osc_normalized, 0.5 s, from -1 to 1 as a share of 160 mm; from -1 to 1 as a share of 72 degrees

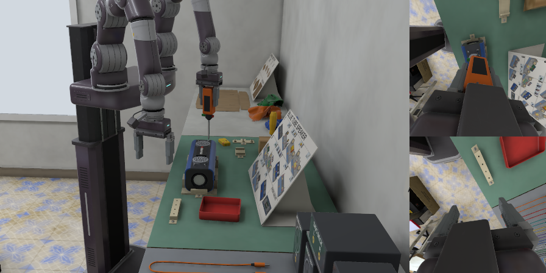R 327 -359 211, 0 0 -100, 100 1 0, 94. L 311 115 269, 0 1 -100, 100 -1 0, 46. Base. Camera 935 -1401 697, -37 87 -33, 92 39 1

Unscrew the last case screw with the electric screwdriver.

[-0.006, -0.002, 0.001, 0.000, 0.000, 0.000, -1.00, 0.180, 0.270, 0.182, -0.001, 0.001, -0.221, 0.23, 0.000, 0.000, 0.000]
